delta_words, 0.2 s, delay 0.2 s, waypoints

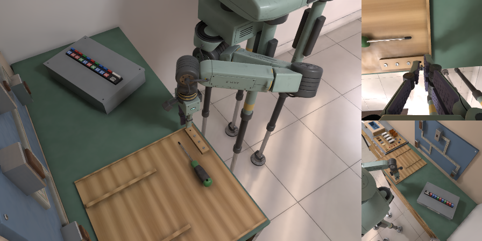R 13 844 627, 0 100 0, -43 0 90, 8. Base. Camera 923, -1 80 60, 100 1 0

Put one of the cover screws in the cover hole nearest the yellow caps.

R left 70 up 50 away 20 ccw 12 close 7 B500499500
